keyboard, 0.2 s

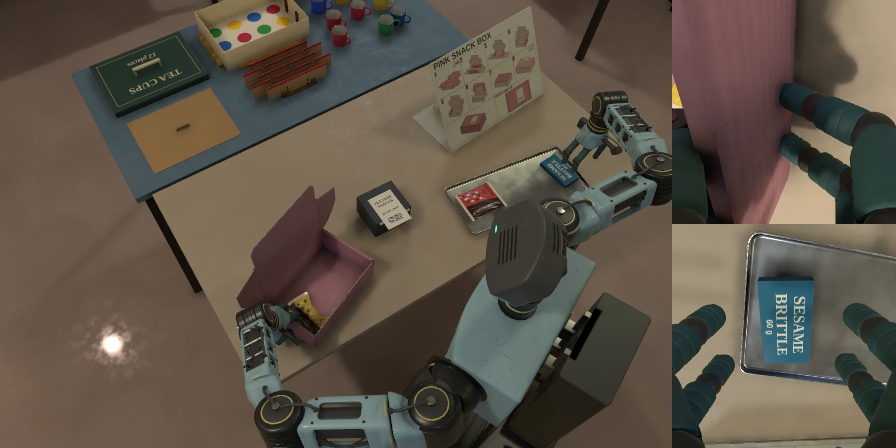R 678 1345 1045, 0 100 0, -84 0 -55, 70, tips 19 -43 131, 19 43 131, -19 43 131, -19 -43 131. L -166 1437 572, 20 93 29, -55 36 -76, 4, tips 18 4 128, 19 -17 129, -19 -17 129, -19 3 127. Base. Camera 2224, -2 85 52, 100 2 0

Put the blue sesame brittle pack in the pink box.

R> x1 L> x4
